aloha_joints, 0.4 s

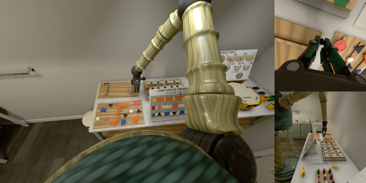R joints 123 29 13 108 -65 -29 -25, 679 -313 97, 0 1 -100, -93 36 0, 13. Torso joints 824. Base. Head -27 50. Camera 120 -36 818, 58 -29 -76, -45 -89 0
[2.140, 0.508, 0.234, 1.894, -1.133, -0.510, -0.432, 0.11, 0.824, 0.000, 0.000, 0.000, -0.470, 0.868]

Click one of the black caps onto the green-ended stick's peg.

[2.224, 0.678, 0.096, 1.944, -1.214, -0.505, -0.543, 0.00, 0.825, 0.000, 0.000, 0.000, -0.470, 0.868]
